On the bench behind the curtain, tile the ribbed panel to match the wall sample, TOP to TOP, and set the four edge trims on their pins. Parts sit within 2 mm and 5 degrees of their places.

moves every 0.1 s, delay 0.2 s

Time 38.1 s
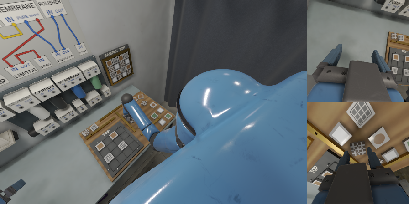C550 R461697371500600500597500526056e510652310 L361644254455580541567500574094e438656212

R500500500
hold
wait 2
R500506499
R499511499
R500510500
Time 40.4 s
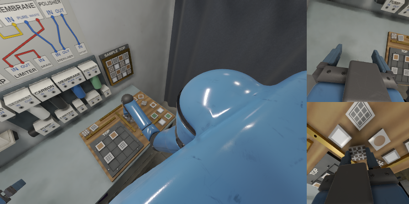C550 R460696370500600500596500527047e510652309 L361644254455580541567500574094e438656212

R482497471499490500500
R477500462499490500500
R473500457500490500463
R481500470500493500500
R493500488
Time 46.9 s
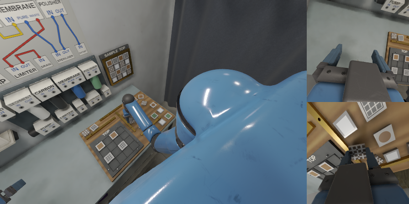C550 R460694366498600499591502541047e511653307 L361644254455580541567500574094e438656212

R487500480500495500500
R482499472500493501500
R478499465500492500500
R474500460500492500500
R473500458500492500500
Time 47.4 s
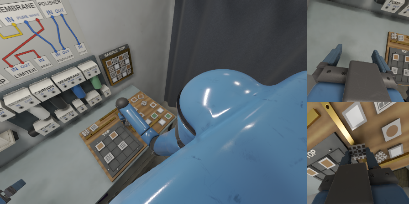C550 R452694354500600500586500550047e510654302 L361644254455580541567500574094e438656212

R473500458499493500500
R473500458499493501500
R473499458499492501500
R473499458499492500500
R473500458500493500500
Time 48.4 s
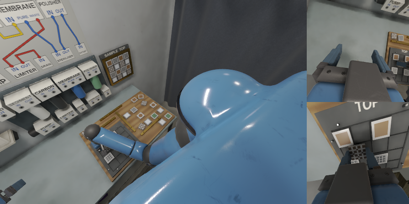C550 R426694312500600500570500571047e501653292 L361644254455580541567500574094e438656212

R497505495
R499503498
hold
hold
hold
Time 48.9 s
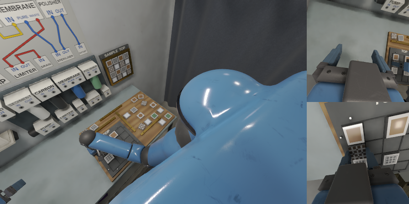C550 R423697308500600500568500573047e499653291 L361644254455580541567500574094e438656212

hold
R501502500
R501504500
R501504500
R501502500500500500510
R500501500500500500509
hold
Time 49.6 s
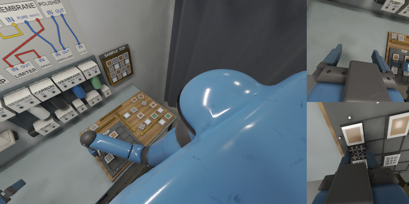C550 R423698308501600500568500573047e500653291 L361644254455580541567500574094e438656212

hold
hold
hold
R500498499
R501492499
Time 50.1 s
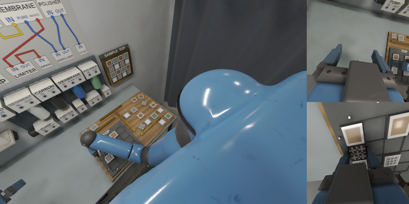C550 R423699308501600500568500573056e500653291 L361644254455580541567500574094e438656212

R501487501500499500500
R503489506500498500500
R507494513500497500500
R513498522500496500500
R517500530500495500500
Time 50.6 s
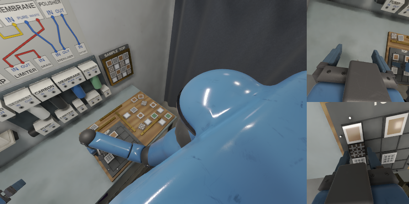C550 R425694311500600500566500575056e500653292 L361644254455580541567500574094e438656212

R522500538500494500500
R525500544500494500500
R526500546500494500500
R526500547501494500500
R526500547501494500500
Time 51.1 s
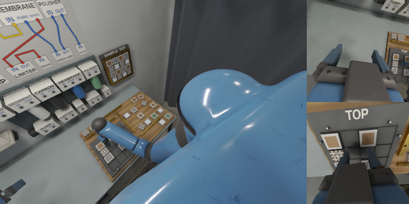C550 R435694330500600499558501581056e506654297 L361644254455580541567500574094e438656212

R526500546500494499500
R525499546500494499500
R525499546501494500500
R526500547501495500500
R526500547501495500500
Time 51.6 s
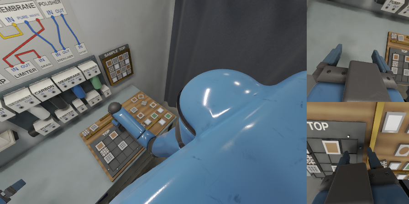C550 R449694356500600499548501588056e508653306 L361644254455580541567500574094e438656212

R526500546501494500500
R526499546501494500500
R526499546500494499500
R526499546500494499500
R525499547501494500500
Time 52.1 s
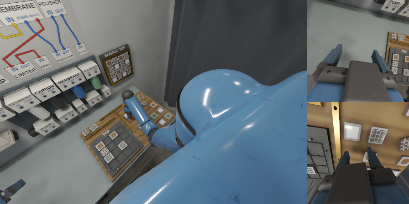C550 R465694385500600499537501593056e508649319 L361644254455580541567500574094e438656212

R525500545501494500500
R523501541501495500500
R520503536501495500500
R515505527500496500500
R510506518500497500500
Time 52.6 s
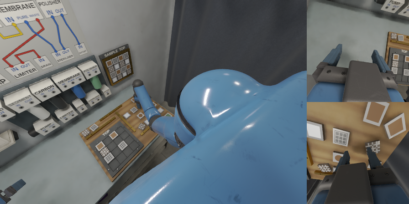C550 R477695406500600500528500596056e509640335 L361644254455580541567500574094e438656212

R505504510
R503502505
R501501502
hold
hold
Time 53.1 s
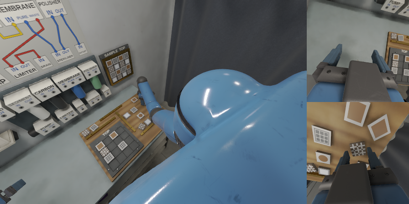C550 R481697414500600499524501597056e509637340 L361644254455580541567500574094e438656212

hold
hold
R499506499
R499511500
R499511500
R499507500
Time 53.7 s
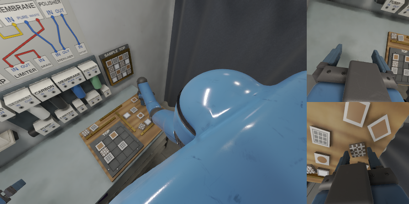C550 R481700414500600499524501597056e509636340 L361644254455580541567500574094e438656212

R500504500
hold
hold
R500499500501500500460
R500499500500500500460
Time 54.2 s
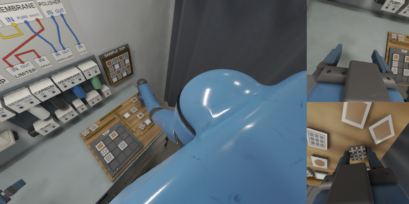C550 R481702414500600500524500597056e509636340 L361644254455580541567500574094e438656212

R500500499500500500460
hold
R500500500500500500460
R500500500500500500490
R500498500500500500490
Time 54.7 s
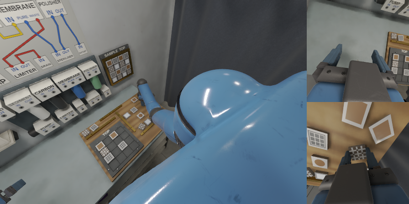C550 R480702414500600500524500597047e509636340 L361644254455580541567500574094e438656212

R500490500500500500490
R500482499
R498481493500501500500
R494484486500503500500
R489491478500505499500
R486497469499507499500
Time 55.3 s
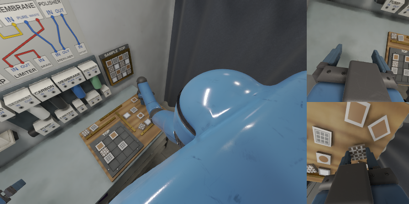C550 R480695412500600500525500597047e509639336 L361644254455580541567500574094e438656212

R482500461499507500500
R479500455500507501500
R478500453500507500500
R478500452499507500500
R478500452499508500500
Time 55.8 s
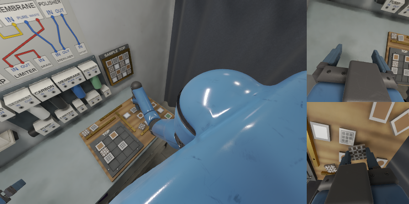C550 R471694392500600501538499593047e509648321 L361644254455580541567500574094e438656212

R478500453499508500500
R478500453499507500500
R477500453500507501500
R477500453500507501500
R478500453499507500500
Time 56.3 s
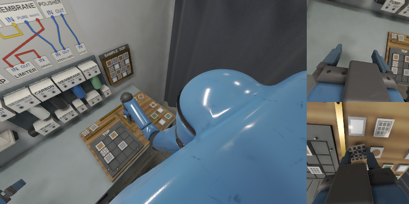C550 R457694363500600500552499586047e510653306 L361644254455580541567500574094e438656212

R478500453499507500500
R478500454499507500500
R480500458500507500500
R483501464500507500500
R487503473499505501500
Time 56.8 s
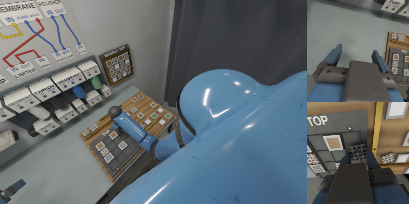C550 R446694340501600500562499578047e511655297 L361644254455580541567500574094e438656212

R491505481499503501500
R495506489
R497505495500501500500
R498503498
hold
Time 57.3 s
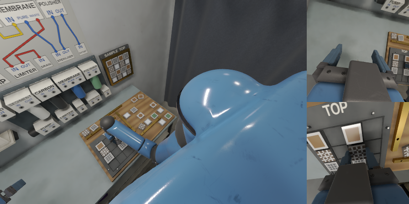C550 R441696328500600500568500574047e511656294 L361644254455580541567500574094e438656212

hold
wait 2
R500502501
R500504501
R500504500
R500503500500500500510
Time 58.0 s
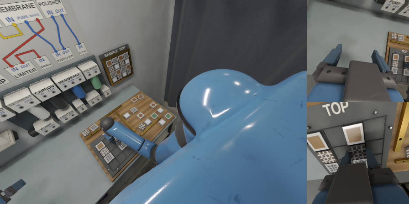C550 R441698328500600500568500574047e511656294 L361644254455580541567500574094e438656212

R500501500500500500509
hold
hold
hold
hold
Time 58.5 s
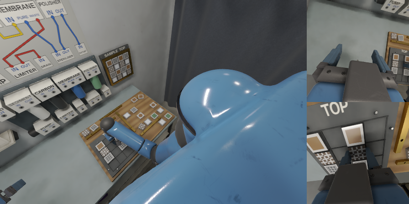C550 R441699328500600500568500574056e511656294 L361644254455580541567500574094e438656212

R500498500
R500492500
R502487500
R507489503
R514495506
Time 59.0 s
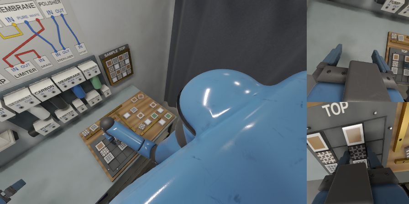C550 R441695328500600500568500574056e511656294 L361644254455580541567500574094e438656212

R523498510
R532499515
R541500520
R548500522
R550500523
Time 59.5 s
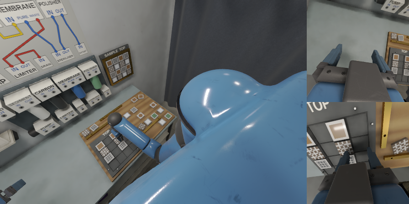C550 R456694335500600500568500574056e519657292 L361644254455580541567500574094e438656212

R549500523
R549500523
R550500524
R550500524
R550500523
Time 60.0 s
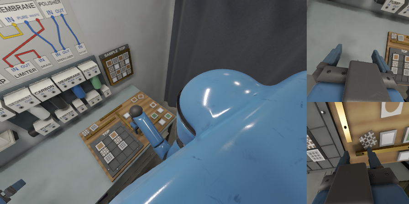C550 R483694348500600499568501574056e528658287 L361644254455580541567500574094e438656212

R550500524
R549501524
R544502522
R538504519
R529505514
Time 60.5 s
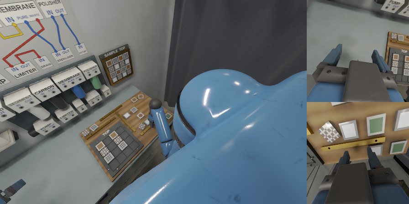C550 R509694361499600499568501574056e529658287 L361644254455580541567500574094e438656212

R521506510
R512505506
R506503503
hold
R500500501
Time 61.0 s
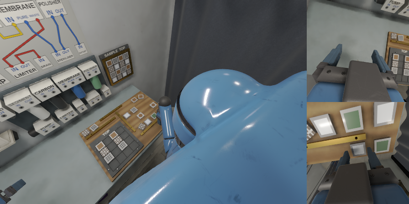C550 R519697366500600500568500574056e529658289 L361644254455580541567500574094e438656212

hold
R500500500
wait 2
R500506500
R500511500
R500511500
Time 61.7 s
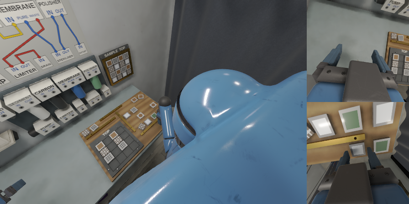C550 R519698366500600500568500574056e530658289 L361644254455580541567500574094e438656212

R500507500
R500503500
R500501500
hold
R500500500500500500460
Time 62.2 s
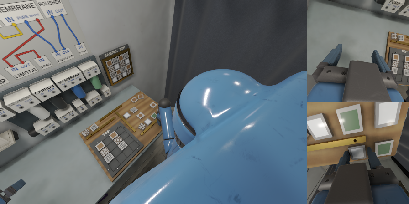C550 R519702366500600500568500574056e530658288 L361644254455580541567500574094e438656212

R500500500500500500460
R500500500500500500460
hold
R500500500500500500460
R500499500500500500490
R500494500500500500490
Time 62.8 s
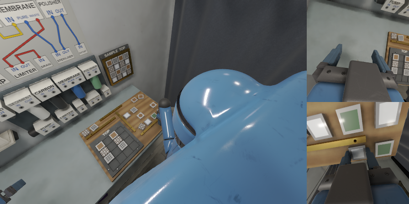C550 R519702366500600500568500574047e530658289 L361644254455580541567500574094e438656212

R500485500500500500490
R498481497
R493482493
R486488486
R479495479
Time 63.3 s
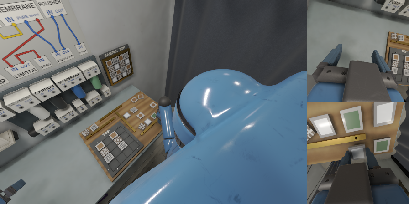C550 R518695365500600500568500574047e529658289 L361644254455580541567500574094e438656212

R472499472
R466499467
R463500464
R462500463
R462500463
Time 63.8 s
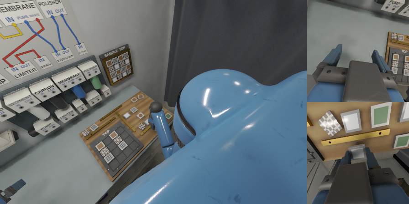C550 R500694347501600500568499574047e533658279 L361644254455580541567500574094e438656212

R462500464
R461500464
R461500463
R462500463
R462500463
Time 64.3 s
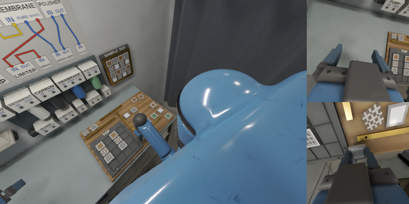C550 R479694326501600501568499574047e538658278 L361644254455580541567500574094e438656212

R462500463
R461499463
R461500463
R461500463
R463500465
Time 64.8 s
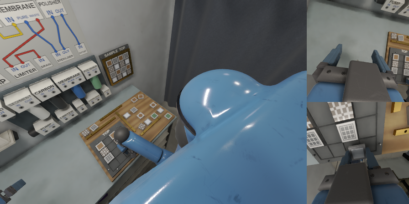C550 R458694306501600501568499574047e532658284 L361644254455580541567500574094e438656212

R467500469
R473501475
R480503482
R487505489
R493506494
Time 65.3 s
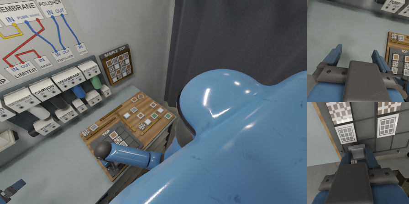C550 R444695292501600500568499574047e521658286 L361644254455580541567500574094e438656212

R497504497
hold
R500500500
hold
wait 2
R500501500
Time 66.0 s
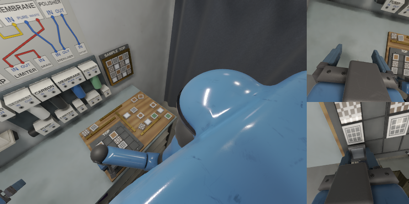C550 R442697290500600500568500574047e520658285 L361644254455580541567500574094e438656212

R500502500500500500510
R500501500500500500509
hold
hold
hold
hold
